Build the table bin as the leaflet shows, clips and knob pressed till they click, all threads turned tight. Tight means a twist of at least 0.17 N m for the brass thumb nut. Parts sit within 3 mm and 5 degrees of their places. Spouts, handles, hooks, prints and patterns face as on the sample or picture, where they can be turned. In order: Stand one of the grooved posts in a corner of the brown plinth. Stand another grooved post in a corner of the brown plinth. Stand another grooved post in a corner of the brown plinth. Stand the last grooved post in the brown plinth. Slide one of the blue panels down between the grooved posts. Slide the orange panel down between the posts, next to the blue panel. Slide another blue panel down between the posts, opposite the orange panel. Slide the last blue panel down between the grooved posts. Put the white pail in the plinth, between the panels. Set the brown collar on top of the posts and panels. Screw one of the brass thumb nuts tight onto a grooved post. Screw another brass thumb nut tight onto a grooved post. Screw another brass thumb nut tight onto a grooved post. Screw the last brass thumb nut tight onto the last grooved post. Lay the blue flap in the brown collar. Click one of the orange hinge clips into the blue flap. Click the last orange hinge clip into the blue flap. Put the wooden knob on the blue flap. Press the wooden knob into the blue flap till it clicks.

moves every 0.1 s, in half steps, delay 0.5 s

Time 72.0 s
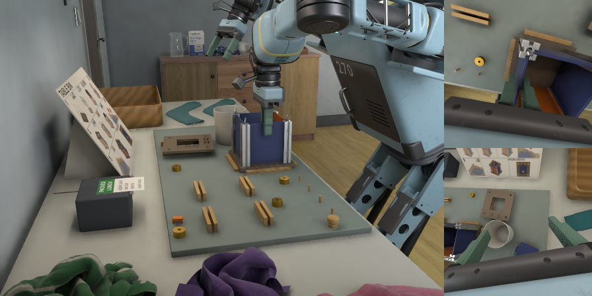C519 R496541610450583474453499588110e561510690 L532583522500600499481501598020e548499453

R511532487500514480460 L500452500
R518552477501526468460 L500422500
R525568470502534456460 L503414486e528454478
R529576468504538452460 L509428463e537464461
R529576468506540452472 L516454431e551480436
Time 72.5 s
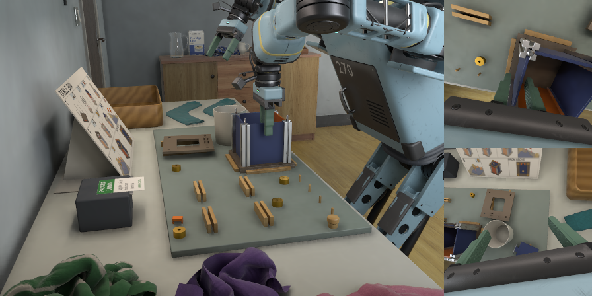C519 R496541610450583474453499589102e561510690 L532583522500600499481501598026e548499453

R527570468510540457500 L522482401e567500413
R524556474509532467500 L528500384500500498512e582516400
R516536481506522478500 L530506378e594524401
R509518491503512488500 L532510380500500500500e602532410
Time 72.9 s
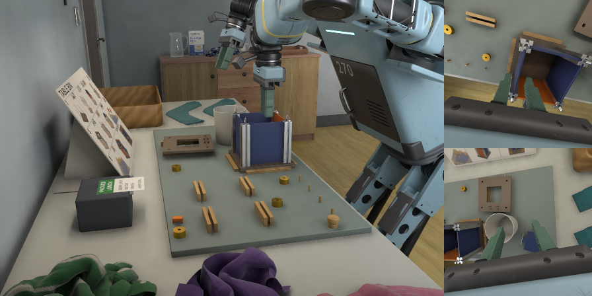C519 R500552605467593482471508595044e551507685 L532568521500600499481501598026e552492450

R504508498502504494500 L530512380e607536422
L528512384
L527510392
L521508413
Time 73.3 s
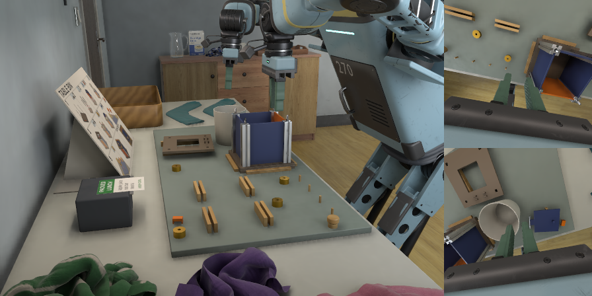C519 R506567598494600494501506600016e538507674 L537562501500600500481500598026e567491433

L513506441
L507504468
hold
L500500498
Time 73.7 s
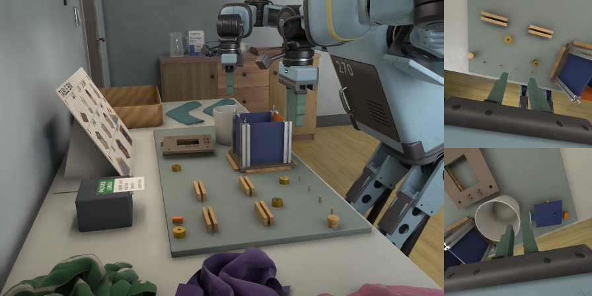C519 R507570597499600496507504600016e536507672 L544565476500600500481500598038e591499416

hold
hold
R500508500
R500520500
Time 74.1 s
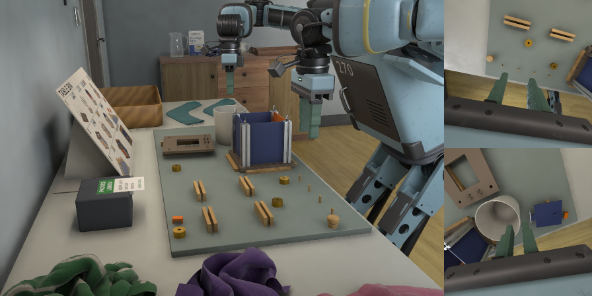C519 R507570597499600496507504600016e536507672 L548566462500600500481500598038e604505410

R500538500
R500548500500498502500
R500548500e496512498
R500538500
R498524500
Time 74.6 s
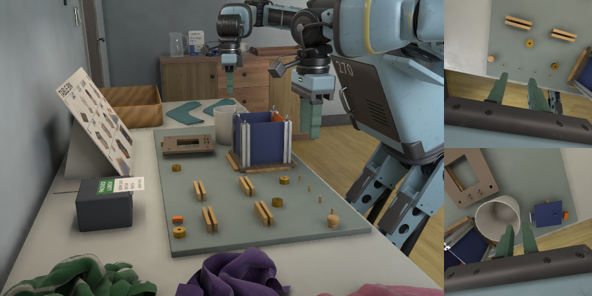C519 R507570597499600496507504600016e536508672 L548566462500600500481500598038e605505410

R500514500
hold
hold
R500500500500500500496
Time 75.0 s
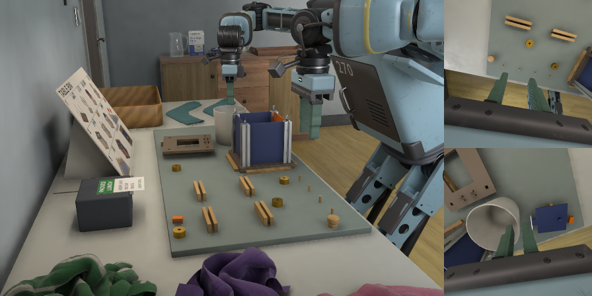C519 R507580598499600496506504600016e535511671 L548566462500600500481500598038e604505410

hold
R500500500500500500497
hold
R500498500500500500497
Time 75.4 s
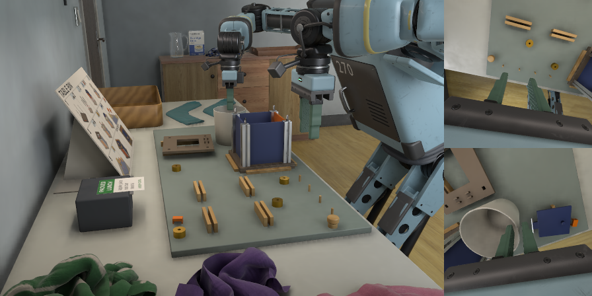C519 R507583598498600496506504600016e534512671 L548566462500600500481500598038e604505410

hold
hold
R500500500
R500500500500500500497
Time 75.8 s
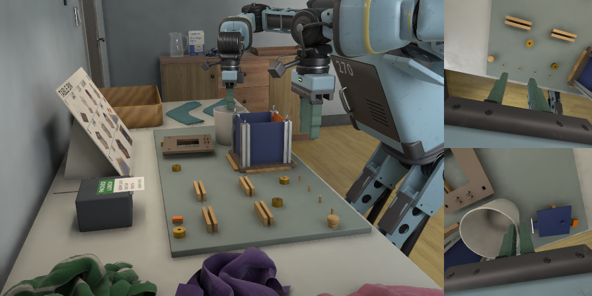C519 R507583598498600496506504600008e534512671 L548566462500600500481500598038e604505410

hold
hold
R500486500500500500505
R500470498
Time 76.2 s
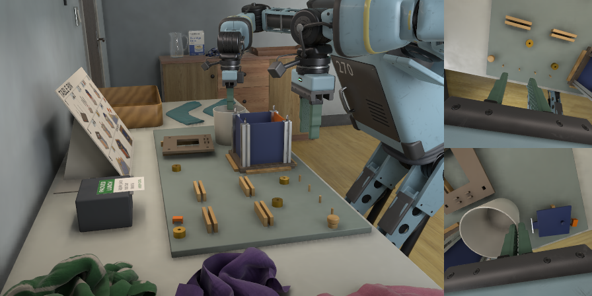C519 R507583598498600496506504600004e534512671 L548566462500600500481500598038e604505410

R500444496
R503418492500502500500
R512402479500510500500e499456492
R521400462500518500500e492446477
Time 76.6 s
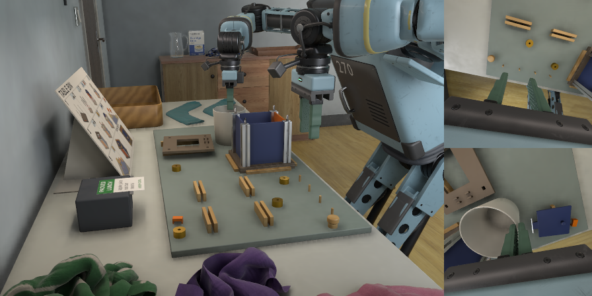C519 R507583598498600496506504600004e534512671 L548566462500600500481500598038e604505410

R524400450500522500500
R529404444500522500500
R529414442498522500500
R531432438498522500500e484448451
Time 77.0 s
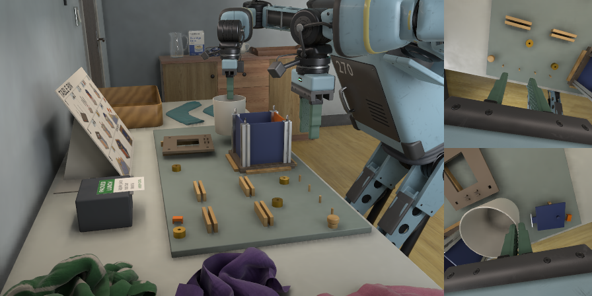C519 R507571597498600496506504600004e535508671 L548566462500600500481500598038e604505410

R538456425500522498500e477450436
R546478409500522500500e472454419
R548494400498522500500e471462407
R550498400498524500500e476466402
